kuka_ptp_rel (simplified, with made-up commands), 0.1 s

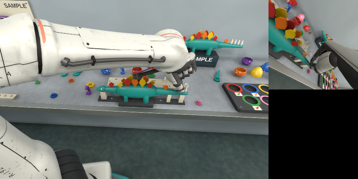R joints 62 -18 124 22 35 -86, 344 -424 88, -3 -45 -89, 97 -23 8, 0, tips 22 53 176, 23 77 178, 9 65 89, -14 61 80, -31 59 72. Torso joints 261. Base. Camera -119 -170 491, 75 -10 -65, -12 -99 1

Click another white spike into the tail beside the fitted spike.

PTP_REL {A1 -0.04, A2 0.00, A3 0.30, A4 0.31, A5 -0.32, A6 -0.16}
